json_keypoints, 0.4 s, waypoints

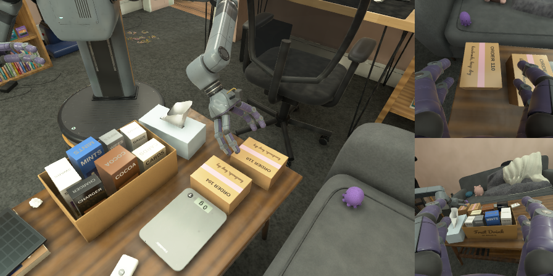R 544 -74 343, 58 81 -7, 79 -58 -22, 151, tips 22 -87 176, 22 87 176, -22 87 176, -22 -87 176. L 628 615 127, 51 53 -68, 72 -69 0, 138, tips 22 78 176, 22 -79 176, -22 -78 176, -22 78 176. Camera 1269 422 755, -72 7 -70, 8 100 2
{"right": {"points": [474.3, -171.3, 351.4, 476.5, -24.3, 362.1, 611.0, -123.4, 324.2], "thumb": [22.1, -87.4, 176.0], "index": [22.1, 87.2, 176.1], "middle": [-22.1, 87.2, 176.1], "ring": [-22.1, -87.2, 176.1]}, "left": {"points": [566.8, 551.2, 208.9, 684.7, 560.3, 127.5, 570.6, 669.2, 127.3], "thumb": [22.1, 78.4, 176.1], "index": [22.1, -78.6, 176.1], "middle": [-22.1, -78.3, 175.9], "ring": [-22.1, 78.3, 175.9]}}

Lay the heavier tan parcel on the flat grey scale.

{"right": {"points": [474.5, -171.0, 351.5, 476.7, -24.0, 362.0, 611.2, -123.1, 324.2]}, "left": {"points": [581.4, 575.9, 137.3, 699.0, 586.0, 55.3, 584.0, 694.3, 56.0], "thumb": [22.1, 78.7, 175.9], "index": [22.1, -78.8, 176.0], "middle": [-22.1, -78.3, 175.8], "ring": [-22.1, 78.5, 175.8]}}
